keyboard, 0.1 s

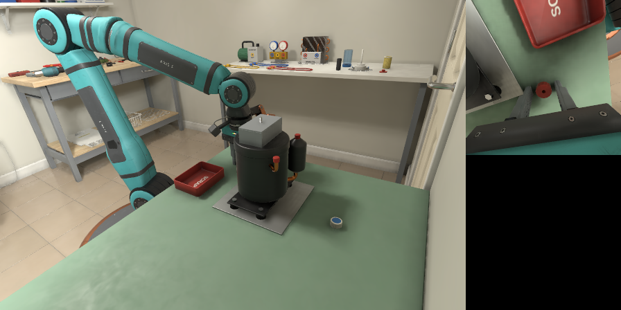R 2 393 698, 0 100 0, -73 0 68, 44. Camera 407, -3 46 89, 100 7 0

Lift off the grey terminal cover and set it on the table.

> r1
